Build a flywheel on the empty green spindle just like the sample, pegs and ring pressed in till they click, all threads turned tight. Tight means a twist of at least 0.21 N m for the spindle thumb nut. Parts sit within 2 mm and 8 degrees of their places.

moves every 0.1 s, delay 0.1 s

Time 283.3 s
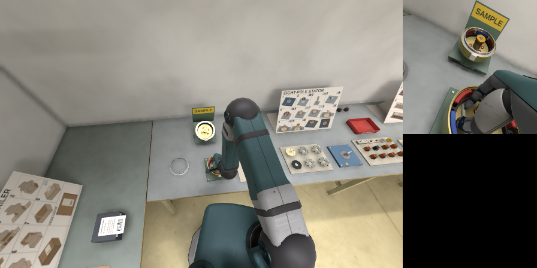C555 R517726353474597502509500600009t515529624i516564625m506543574e530589331 E514555

hold
Rt500506500i500495500
hold
Ri500495500
Rt500501500i501494500
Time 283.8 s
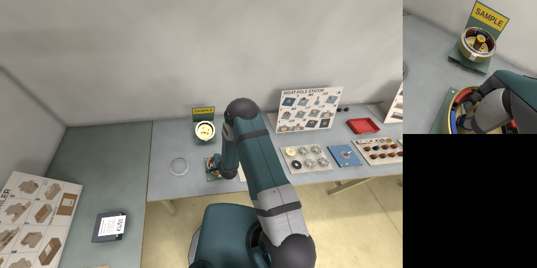C555 R517726353474597502509500600003t515534625i515561626m506543574e530589331 E514555

Rt500503499i500497499
Rt500505498i500496498m500500498
Rm500500497
Rt501507499i501495499
Rt501506499m500500497
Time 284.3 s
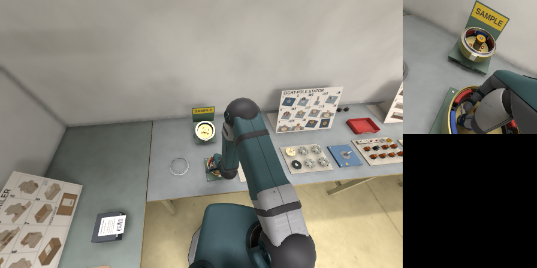C555 R517727353474597502509500600002t515535624i516559625m507543572e530589331 E514555

Rm500500497
hold
hold
R500498500
R500495500
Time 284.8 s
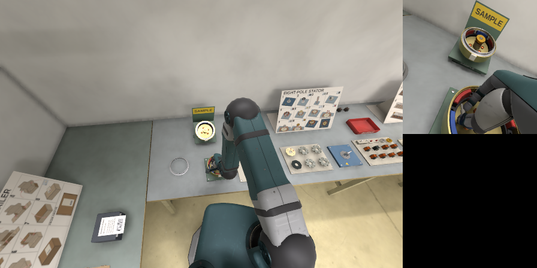C555 R517726353474597502509500600001t515535625i516559626m507543569e530588330 E514555

R501492499
R501490499
R501488500m500501499
R501487500500500500500t499501501i500498501m500500505
R500485500
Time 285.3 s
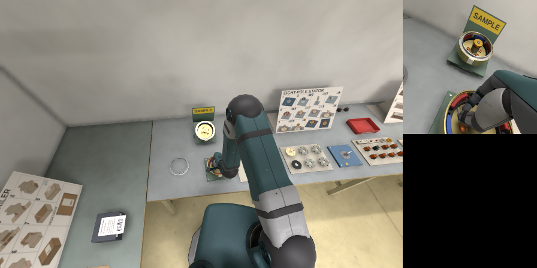C555 R517721353474597502509500600000t516540624i517554625m507544569e530583329 E514555

R500485500t499502501i500497501
R500490500t499500500
Rt500504498i501494498m500500499
Rt500505498i501494498m500500497
hold
Rm500500497
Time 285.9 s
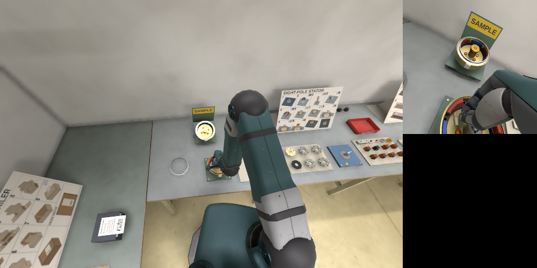C555 R517717352474597502509500600000t515540624i517552625m507543571e531579327 E514555

R500505501500502502500t500502499i500498499m500500499
R499511502500505504500t500496500i499504500m500500502
R499515502499506505500t500492500i499510500m500500504
R499516502499506505500t500491500i499510500
R500513501500505504500
